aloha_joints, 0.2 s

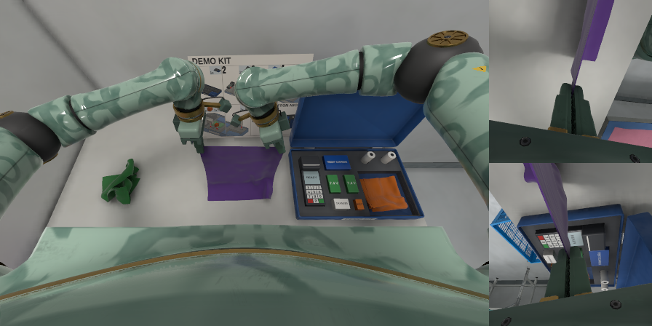R joints 85 12 -109 88 127 -118 26, 389 -107 191, -17 -42 -89, 98 0 -18, 2. L joints 61 31 -75 101 114 -120 17, 389 129 192, -18 0 -98, -98 -1 18, 2. Torso joints 454. Base. Head 0 63. Camera 96 0 671, 45 0 -89, 0 -100 0
[1.071, 0.544, -1.301, 1.759, 1.991, -2.097, 0.304, 0.02, 1.477, 0.203, -1.900, 1.538, 2.215, -2.063, 0.461, 0.02, 0.454, 0.000, 0.000, 0.000, -0.001, 1.100]

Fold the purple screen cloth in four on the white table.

[1.051, 0.519, -1.284, 1.695, 1.917, -2.078, 0.246, 0.00, 1.447, 0.191, -1.889, 1.473, 2.140, -2.047, 0.422, 0.04, 0.454, 0.000, 0.000, 0.001, -0.002, 1.100]
